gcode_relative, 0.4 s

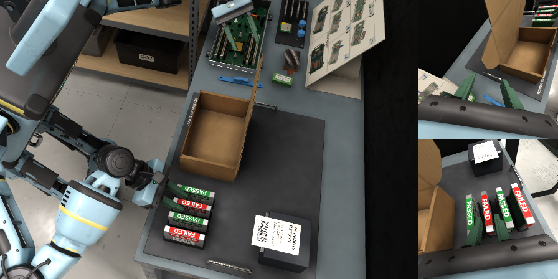R 539 -202 77, 73 0 -69, 1 -100 1, 27. L 603 260 215, 56 -54 -63, -83 -33 -46, 56. Base. Camera 639 -532 942, -7 52 -85, 97 23 6

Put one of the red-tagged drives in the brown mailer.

T1 G91 G1 X15.4 Y-0.2 Z-13.5 A0.0 B0.2 C0.4 S26.6
